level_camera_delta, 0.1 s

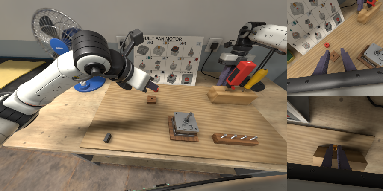R 453 355 435, -1 99 -17, 100 0 -7, 15. L 30 259 313, 49 71 51, 72 0 -69, 38. Base. Camera 1330, 0 72 69, 100 0 0

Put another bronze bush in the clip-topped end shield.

R492463507500500500486 L500500500 B500500500
